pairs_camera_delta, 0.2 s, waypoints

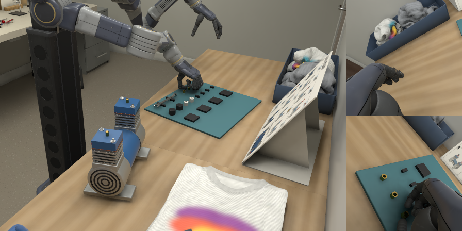R 68 -104 1473, -4 87 48, 100 8 -6, 11, tips 17 29 106, 17 65 108, 7 43 74, -10 41 66, -21 39 59. L 149 -369 1607, -5 87 48, -99 -11 11, 96, tips 15 12 123, 21 -106 124, 4 -106 125, -13 -107 122, -28 -104 102. Base. Camera 1425, 5 -87 -49

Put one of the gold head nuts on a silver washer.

R: position x=+0 y=+2 z=+1 rotation rx=+0.0 ry=+0.0 rz=+0.0 grip=+1 thumb thumb_x=+0 thumb_y=+0 thumb_z=+0 index index_x=+0 index_y=+0 index_z=+0 middle middle_x=-1 middle_y=+0 middle_z=+0 ring ring_x=+0 ring_y=+0 ring_z=+0 little little_x=+0 little_y=+0 little_z=+0 | L: position x=+0 y=+0 z=+0 | base forward=+0 left=+0 turn_left=+0.0
